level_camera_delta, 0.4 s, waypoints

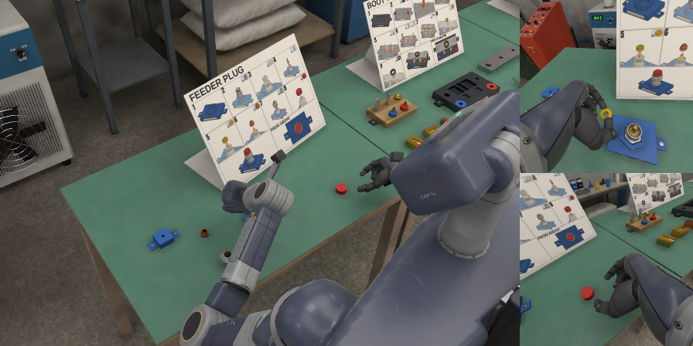R 276 998 965, -69 71 17, 23 0 97, 27, tips 16 18 124, 15 76 125, 6 43 75, -10 40 66, -21 39 59. L -34 979 883, 19 86 48, 93 1 -38, 9, tips 18 -30 107, 18 -62 108, 6 -45 63, -10 -42 56, -22 -42 51. Base. Camera 1051, 0 71 71, 100 0 0

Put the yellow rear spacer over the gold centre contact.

R500500500500500500499t500499500i500500500m500500500r500500499l500500500 L536496493500502500498t499499498i501503499m500501503r500500503l501501502 B500500500
